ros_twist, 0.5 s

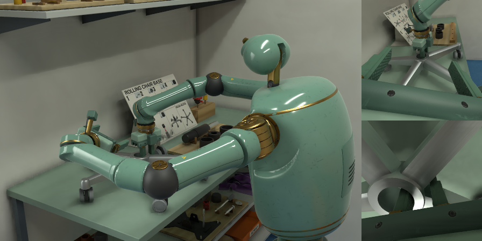R 604 28 81, 0 0 -100, -34 -94 0, 26. L 564 296 275, 14 -98 -16, -94 -8 -34, 100. Base. Camera -261 1361 750, 45 -84 -31, -88 -47 -2

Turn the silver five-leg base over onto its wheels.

right_twist: {linear: {x: 0.001, y: 0.000, z: -0.003}, angular: {x: 0.00, y: 0.00, z: 0.00}}
right_gripper: {position: 0.000}
left_twist: {linear: {x: 0.000, y: 0.000, z: 0.000}, angular: {x: 0.00, y: 0.00, z: 0.00}}
left_gripper: {position: 0.100}
cmd_vel: {linear: {x: 0.000, y: 0.000}, angular: {z: 0.000}}
